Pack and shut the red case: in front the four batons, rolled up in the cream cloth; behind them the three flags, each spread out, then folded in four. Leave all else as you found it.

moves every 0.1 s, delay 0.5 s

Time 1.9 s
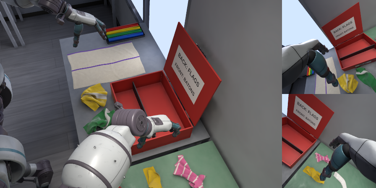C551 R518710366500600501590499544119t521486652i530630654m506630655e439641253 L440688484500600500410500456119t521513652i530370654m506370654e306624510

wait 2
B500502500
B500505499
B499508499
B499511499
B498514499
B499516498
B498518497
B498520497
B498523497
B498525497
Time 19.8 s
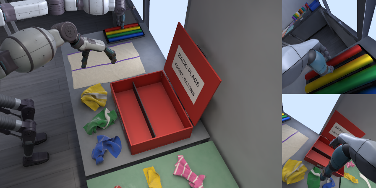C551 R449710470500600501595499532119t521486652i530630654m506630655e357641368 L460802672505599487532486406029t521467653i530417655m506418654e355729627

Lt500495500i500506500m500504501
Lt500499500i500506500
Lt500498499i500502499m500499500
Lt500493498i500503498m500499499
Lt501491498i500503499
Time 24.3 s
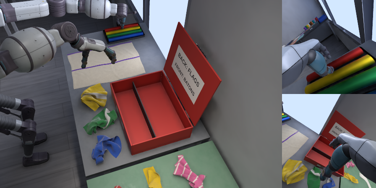C551 R449710470500600500595499532119t521486652i530630654m506630655e357641368 L460800672497600508533508406035t521470653i530414655m506414654e358729622

L500505499
hold
hold
L500503500
Lt499501500
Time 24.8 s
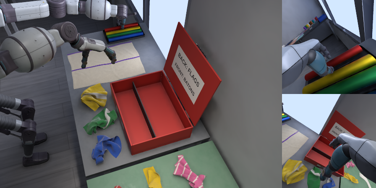C551 R449710470500600501595499532119t521486652i530630654m506630655e357641368 L460803673497600508533508406035t521470653i530414655m506414654e358731621

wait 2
L500503500498500500500t499502500
L500503500495500499500
L500504501494500498500
L499503501494500498500t499503500
L499502500496500498500
hold
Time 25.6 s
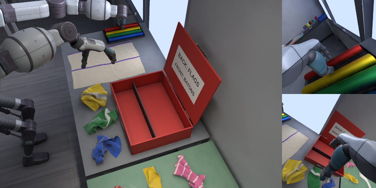C551 R449710470500600501595499532119t521486652i530630654m506630655e357641368 L460803672498600507533507406034t522469653i530414655m506414654e358731622

hold
Li500502500m500502500
Lt500502501i500506500m500505500
hold
Li500506500m500505500
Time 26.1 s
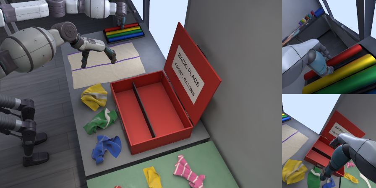C551 R449710470500600501595499532119t521486652i530630654m506630655e357641368 L460804672501600498533498406034t521469653i530414655m506414654e356731624

Lt500501500i500501500m500505500
Lt500496499i500503499m500500499
L501501500t501492498i500504498m500500499
Li500504499
Lt501493499m500502500
Li500505499
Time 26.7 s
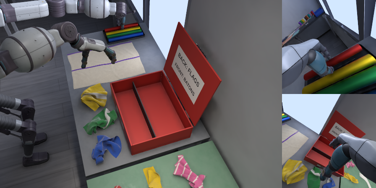C551 R449710470500600501595499532119t521486652i530630654m506630655e357641368 L460804672501600498533498406030t521470654i530420655m506419655e356731624

hold
hold
L500498500
L500494500
L500491500
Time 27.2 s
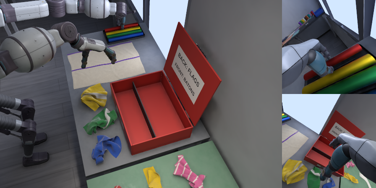C551 R449710470500600501595499532119t521486652i530630654m506630655e357641368 L460804672501600498533498406029t521469653i530420655m506419655e356731624

L500490500t501492499i500505499m500503499
L500486500t501491499i500506499
L500481500t501490498i500507498m500504498e499488505
L500478500t501489498i500509498m500505499e499486506
L500479500t501488497
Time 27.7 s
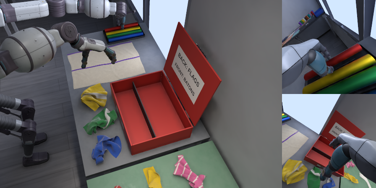C551 R449710470500600501595499532119t521486652i530630654m506630655e357641368 L460802672501600499533498406028t521468653i530420655m506419655e356730625

L499487500
hold
hold
L501500500
hold
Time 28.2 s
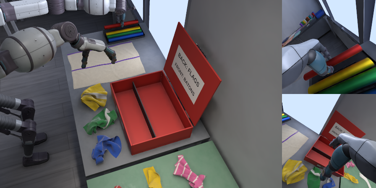C551 R449710470500600501595499532119t521486652i530630654m506630655e357641368 L460794672501600499533498406027t521468653i530421655m506420655e355725627

hold
L498493484500508500500
L496487468500515500500
L492485457500519500500
L489487456500519500500e473496527
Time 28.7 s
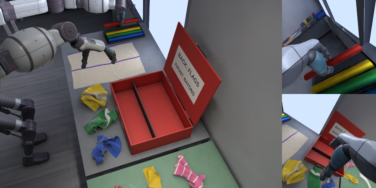C551 R449710470500600501595499532119t521486652i530630654m506630655e357641368 L460792672501600499533498406027t521468653i530421655m506420655e355724627

L487490456499520500500e475495525
L487492456499520501500e477496521
L486494456499520501500e479498518
L485495456499519501500e481498515
L485495457499519500500e481498514
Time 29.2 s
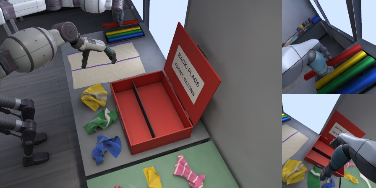C551 R449710470500600501595499532119t521486652i530630654m506630655e357641368 L458787660501600499514499401027t521468653i530421655m506420655e345724638

L484496456499519500500e483499512
L484498456499520500500e486500510
L484499456499520501500e487499509
L484500456499520501500e488500508
L483500457499519500500e489501507
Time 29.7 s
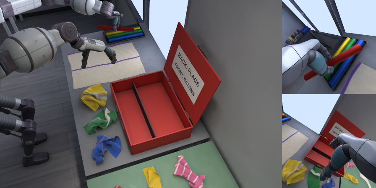C551 R449710470500600501595499532119t521486652i530630654m506630655e357641368 L451784638500600500481500402027t521468653i530421655m506420655e334722647

L483501457499519500500e490502506
L483502457499519500500e492500505
L483503457499519501500t501487497i499509497m500505497
L483504457500519501500
L483505457500520500500
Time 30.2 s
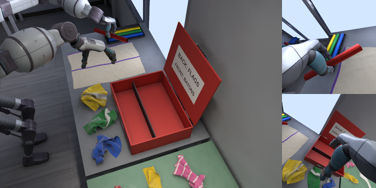C551 R449710470500600501595500532119t521486652i530630654m506630655e357641368 L443783616500600500449500414027t521468653i530421655m506420655e328722651

L482507458499520500500e496503502
L482510459499519500500e497503501
L483512459499519500500e500504499
L483515459499517500500e502508497
L484519461499514501500e504511496
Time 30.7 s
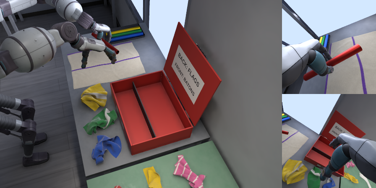C551 R449710470500600501595499532119t521486652i530630654m506630655e357641368 L434784595500600501424500435027t521468653i530421655m506421654e326723653

L485525466500509501500e507515492
L488529472e508517491
L492521483499500500500e505513494
L497509494
hold
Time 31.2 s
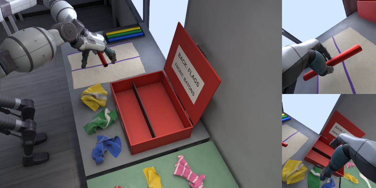C551 R449710470500600500595500532119t521486652i530630654m506630655e357641368 L425790574500600500407500463027t521468653i529421655m506421654e326726652

hold
L500500500
L501502500
L501505500
L500507500
